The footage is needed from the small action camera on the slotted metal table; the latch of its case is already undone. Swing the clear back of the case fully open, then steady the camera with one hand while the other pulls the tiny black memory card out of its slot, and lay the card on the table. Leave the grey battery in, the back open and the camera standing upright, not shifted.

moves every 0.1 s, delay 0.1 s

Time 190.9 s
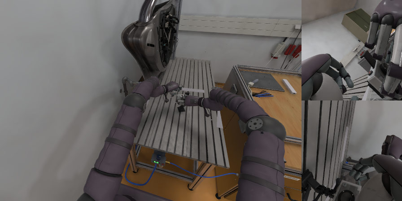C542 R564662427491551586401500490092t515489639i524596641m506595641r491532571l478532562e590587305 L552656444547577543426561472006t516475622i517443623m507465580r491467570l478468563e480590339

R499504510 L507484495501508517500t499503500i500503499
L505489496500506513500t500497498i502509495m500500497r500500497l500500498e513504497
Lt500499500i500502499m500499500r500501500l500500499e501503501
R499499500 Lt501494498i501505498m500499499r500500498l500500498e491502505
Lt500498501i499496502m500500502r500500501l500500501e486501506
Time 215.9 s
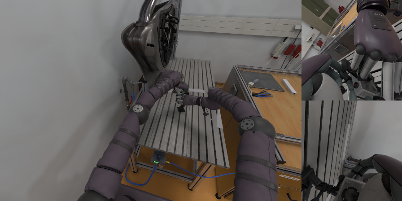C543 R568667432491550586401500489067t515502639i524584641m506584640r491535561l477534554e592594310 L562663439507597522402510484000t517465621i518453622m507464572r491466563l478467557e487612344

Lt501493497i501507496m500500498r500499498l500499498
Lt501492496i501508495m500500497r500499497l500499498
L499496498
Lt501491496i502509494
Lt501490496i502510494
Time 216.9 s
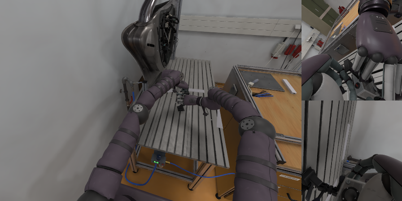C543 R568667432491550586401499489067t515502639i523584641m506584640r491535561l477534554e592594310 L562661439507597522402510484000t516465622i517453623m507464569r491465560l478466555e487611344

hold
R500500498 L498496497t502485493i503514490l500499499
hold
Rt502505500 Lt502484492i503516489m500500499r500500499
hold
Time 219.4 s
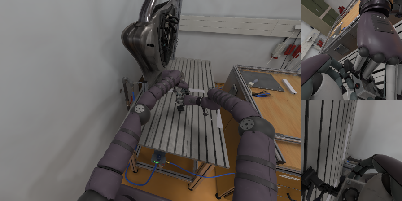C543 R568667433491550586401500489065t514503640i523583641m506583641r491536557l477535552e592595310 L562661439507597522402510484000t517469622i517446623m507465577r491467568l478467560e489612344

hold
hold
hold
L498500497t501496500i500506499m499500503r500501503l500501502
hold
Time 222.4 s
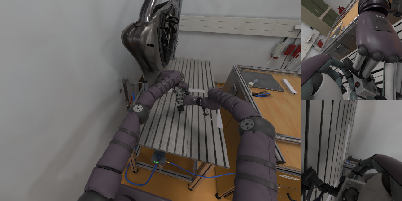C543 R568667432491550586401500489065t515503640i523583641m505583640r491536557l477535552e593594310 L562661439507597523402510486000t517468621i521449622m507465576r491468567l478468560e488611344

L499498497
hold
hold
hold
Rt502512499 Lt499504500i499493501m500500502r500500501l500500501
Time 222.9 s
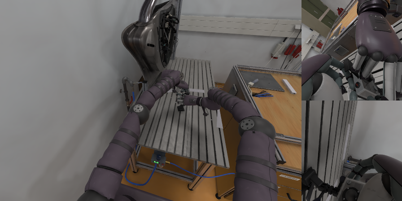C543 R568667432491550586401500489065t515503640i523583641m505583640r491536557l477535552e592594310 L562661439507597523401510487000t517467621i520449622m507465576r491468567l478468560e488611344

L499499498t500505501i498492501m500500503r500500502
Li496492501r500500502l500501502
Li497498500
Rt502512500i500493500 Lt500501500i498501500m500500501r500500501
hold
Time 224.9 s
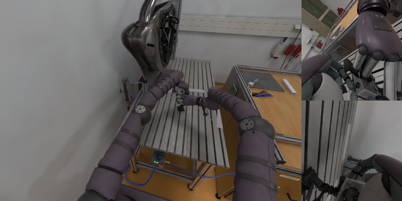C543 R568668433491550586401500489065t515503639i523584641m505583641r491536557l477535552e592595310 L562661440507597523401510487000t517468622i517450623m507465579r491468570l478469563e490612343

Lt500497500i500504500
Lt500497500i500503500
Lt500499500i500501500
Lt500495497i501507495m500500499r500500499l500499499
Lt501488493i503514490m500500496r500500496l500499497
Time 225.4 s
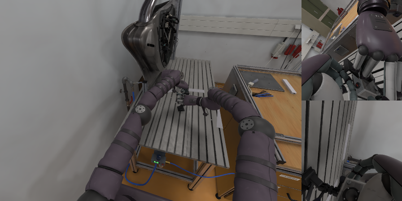C543 R568668433491550586401500489065t515503639i523584641m505583641r491536557l477535552e592595310 L562661440507597523401510487000t517466622i517453624m507465580r491468570l478469563e490612343

Lt502482490i504519486
Li504518487m500500496r500500496l500499497
Lt502481491i504519487m500500496r500499496l500499497
Lm500500496l500499497
L498497497m500500496r500499497l500499497
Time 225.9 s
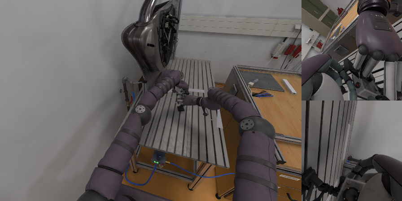C543 R568668433491550586401500489065t515503639i523584641m505583641r491536557l477535552e592595310 L562661440507597523401510487000t517465621i518454623m507465573r491467563l478467558e490612343

L498496497t502481490m500500496r500499497l500499497
L498492497
L499488497m500499497r500499497l500499497
L499486497
L499487497
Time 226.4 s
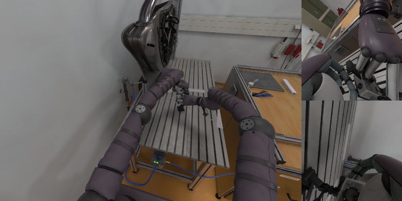C543 R568668433491550586401500489065t515503639i523584641m505583641r491536557l477535552e592595310 L562659440507597523401510487000t517465622i518454623m507464567r491466559l478465553e490611343

L499491497m500498498r500498499e514501494
Le511502495
hold
hold
hold
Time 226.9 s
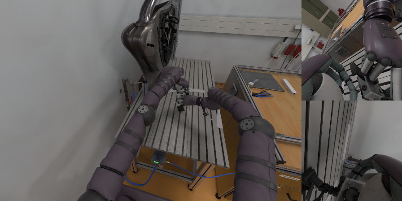C543 R568668433491550586401500489065t515503639i523584641m505583641r491536557l477535552e592595310 L562656440507597523401510487000t517465622i518454623m507462565r491464558l478465552e495610341

hold
L496497498
R499498498 L493494499501500500500e489495504
R499497498 L486491499e468488510
R499496498501501500500 L479491499502500500500
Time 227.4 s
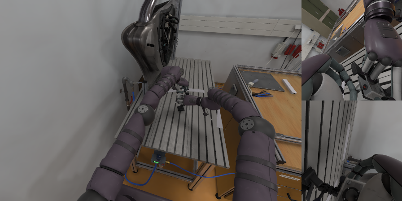C543 R568667432491550586401500489065t515503639i523583641m505583641r491536557l477535552e592595310 L561655440507597524401511487000t517465622i518454623m507462565r491464558l478465552e494610341

L470494497503500500500
R499497499501502501500 L465499494505500499500
R500498499501502501500 L462504492508500498500
L460513489512501498500
L461524486516501497500
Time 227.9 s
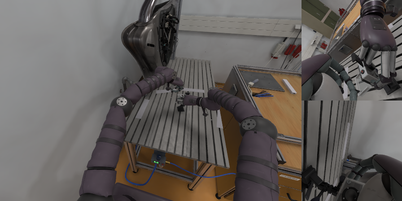C543 R568667432492550586400499491065t517503640i523583641m506583641r491536557l477535552e593594309 L549654440508595531402512487000t517465622i518454623m507462565r491464558l478465552e469602346

R500499498501501500500t500511500m501494499 L466538484518501497500
L473548484518501496500
R500500498 L483552485516502497500
R501501499t499511500i500494499m500495499 L490550488515502497500e527471491
L494547490514501497500
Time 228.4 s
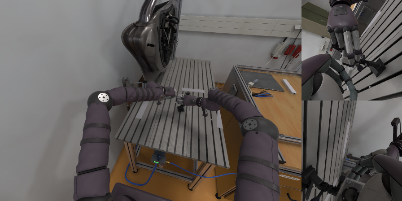C543 R568667432493549587400499492066t517502640i523583641m507583641r491536557l477535552e594594309 L538670436511585552402518492000t517465622i518454623m507462565r491464558l478465552e449592343

R500501499 L492548493515500497500
R500501499 L490548496515499498500
L491543497513500498500
L494536497510500499500
L497526497
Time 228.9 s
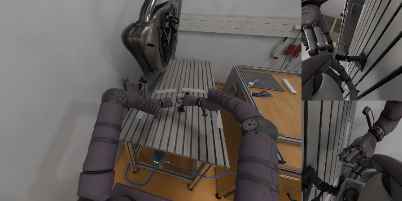C542 R564664431494549587400499493066t515503640i524583641m507583641r491536557l477535552e589591307 L532685433515573566403523498000t517465622i518454623m507462565r491464558l478465552e460584341

L499519497
R500500499 L500513499
L500510499
L500507500
L500504499
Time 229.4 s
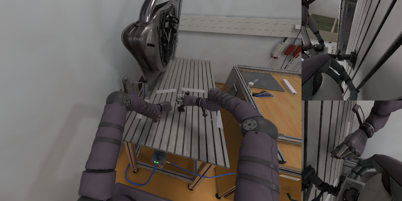C542 R564664431494549587400499493066t515503640i524583641m506583641r491536557l477535552e589591307 L531692433516571569403523498000t517465622i518454623m507462565r491464558l478465552e463589343

L500502499
Rt502511500
hold
hold
Rt502507500i500496500m500496500 Lt501487494i502513492
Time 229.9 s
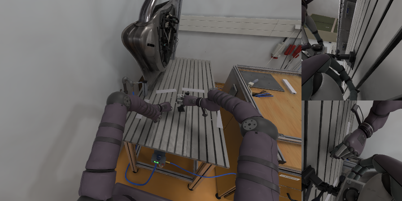C542 R566664438494549587400499493066t515503640i524583641m506583641r491536557l477535552e591590314 L533692440516571569403523498000t517465622i518454623m507462565r491464558l478465552e465589350

Rt500502500i500499500m500499500 Lt500497499i500503498
Rt500498500i500502500m500501500 Lt500502500i500499500
Rt500496500i500503500m500503500 Lt499504500i499496500
Rt500492500i500506500m500506500r500499501l500499501 Lt499507501i499491500m500501502r500501501l500501501
R500498499t500484500i500516500m500516499r500498506l500498505 Lt498518500i497478499m500501507r500502506l500502505
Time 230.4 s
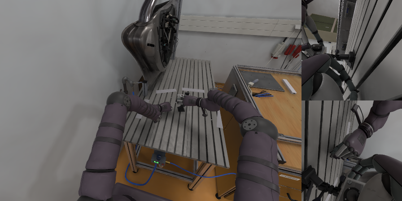C542 R564665431494549587400499493072t514499640i524586641m506586641r491536558l477535552e589591307 L531693433515571569403523498000t517468622i518451623m507462565r491464558l478465552e463590343

Rt501487500i500512500r500498506l501497507 Lt499513499i498482499m500503509r500502506l500502505
Rm500507500r500499507l501498507 Lt499508499i499490499m499502509r500502507l500501506
Rm500501500r500499506l500499505 Li500499500m499501507r500502506l500501505
Rr500498505 L500499499r500502505l500501504
Rr500499503 Lm500500503r500501503
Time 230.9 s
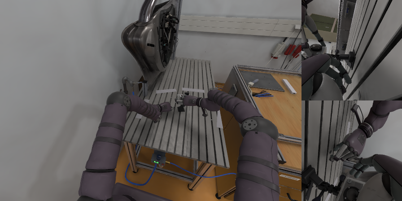C542 R564665431494549587400499493100t515485640i524599641m507600640r491533568l478532562e589591307 L531693433515571569403523498019t515483621i515433622m506465578r491468568l478468561e463590343

Ll500500501
Rr500500501 Lr500500501l500500501
Rl500500501 L499497498
R500499498 L499493497
R500498496 L498486495
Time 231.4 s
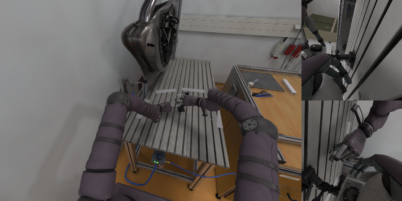C542 R564665431494549587400499493100t515485640i524599641m507600640r491532570l478532563e589591307 L531693433515571569403523498019t515483621i515433622m506465580r491468570l478468563e463590343

R501496492 L497479493
R501494485 L494471489501499500500
R502491478e515486486 L489465483502499500500
R505486470e524481477 L483461476503498501500
R510481462e531478469 L477459469504498502500
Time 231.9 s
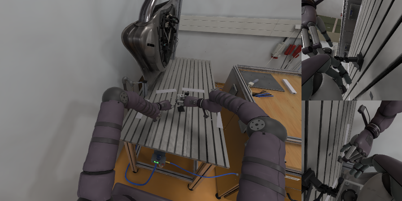C542 R564663426494549587400499493100t515485640i524599641m507600640r491532570l478532563e591588304 L529684429515570570403523498019t515483621i515433622m506465580r491468570l478468563e461582340

R515475456e534474460 L472458462506497502500
R520471452e532473457 L469459459507496502500
R522470453e526472457 L469462460507496502500
R522473458e520475461 L472467465506497502500
R518478467e516483469 L478475473505497502500
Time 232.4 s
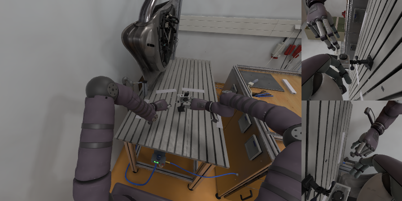C543 R573657411494549587400499493100t515485640i524600641m507600640r491532570l478532563e606582291 L519672416510564576402521495019t515483621i515433622m506465580r491468570l478468563e459567329

R512485477e513491477 L484483482
R506491487 L491490490
hold
hold
hold
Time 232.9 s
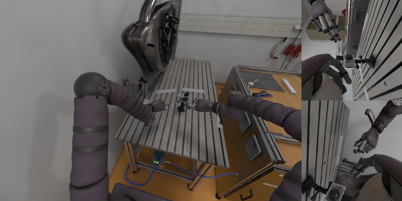C543 R577653403493549587400499493100t515485640i524600641m507600640r491532570l478532563e611577281 L514666411508561579402520494019t515483621i515433622m506465580r491468570l478468563e456560322

hold
hold
R500499499
L500500500
L501500500
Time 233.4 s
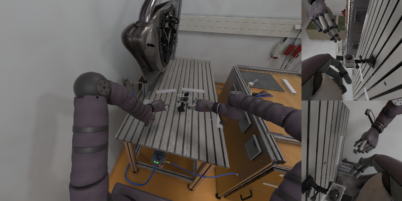C543 R577653403493549587400499493100t515485640i524600641m507600640r491532570l478532563e611577281 L514666411508561579402520494019t515483621i515433622m506465580r491468570l478468563e456560322

hold
L500499500
hold
hold
hold
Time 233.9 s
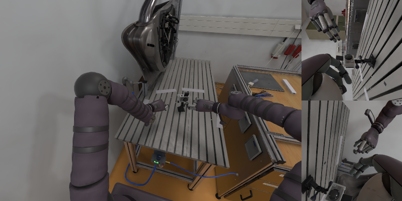C543 R577653403493549587400499493100t515485640i524600641m507600640r491532570l478532563e611577281 L514666411508562578402520494019t515483621i515433622m506465580r491468570l478468563e456560323

hold
hold
hold
hold
hold
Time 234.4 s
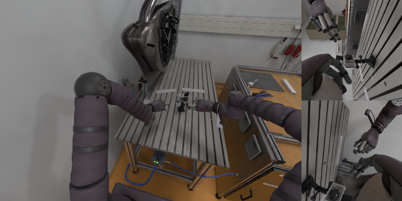C543 R577653403493549587400499493100t515485640i524600641m507600640r491532570l478532563e611577281 L514666411508561578402520494019t515483621i515433622m506465580r491468570l478468563e456560323

hold
hold
hold
hold
hold
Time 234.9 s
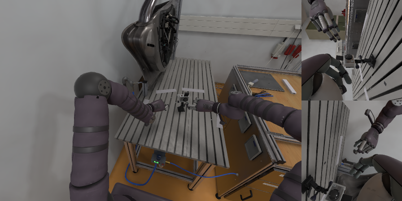C543 R577653403493549587400499493100t515485640i524600641m507600640r491532570l478532563e611577281 L514666411508561579402520494019t515483621i515433622m506465580r491468570l478468563e456560323

hold
hold
hold
hold
hold
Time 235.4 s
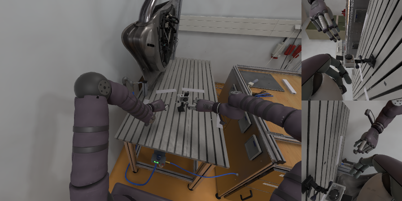C543 R577653403493549587400499493100t515485640i524600641m507600640r491532570l478532563e611577281 L514666411508561579402520494019t515483621i515433622m506465580r491468570l478468563e456560323

done
